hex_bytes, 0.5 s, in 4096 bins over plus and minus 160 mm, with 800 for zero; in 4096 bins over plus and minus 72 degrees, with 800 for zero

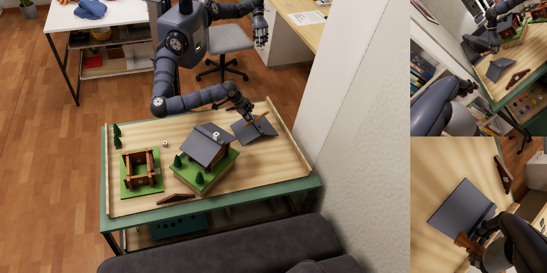R 215 1000 1010, 63 64 -45, 3 56 83, 18, tips 15 30 124, 24 63 126, 6 64 125, -10 42 56, -22 42 51. L 287 869 1513, 2 97 -26, -8 26 96, 96, tips 15 12 123, 21 -106 124, 4 -106 125, -13 -107 122, -28 -104 102. Base. Camera 1144, 0 74 67, 100 1 0

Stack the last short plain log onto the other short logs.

5BDA4B6FC7A868649CF66800800800800800800800800800800800800800800800800800800800800800000800800800800800800800800800800800800800800800800800800
